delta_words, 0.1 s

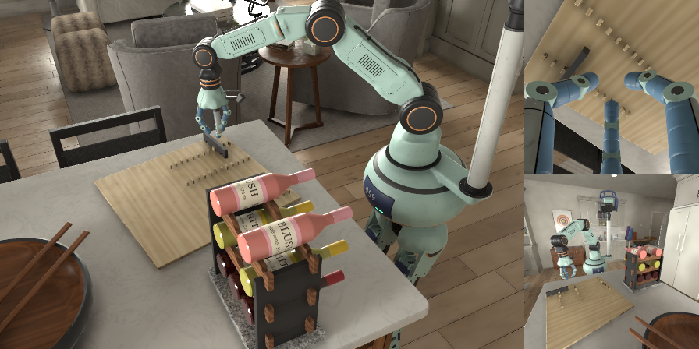R -158 809 1312, 3 100 -6, -67 -2 -74, 32, tips 0 -24 147, 21 12 147, -21 12 147. Base. Camera 954, -1 60 80, 100 2 0

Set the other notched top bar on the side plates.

R left 10 down 20 away 46 tipaway 2 cw 6 tipleft 1 open 1t500501500i500500500m500500500
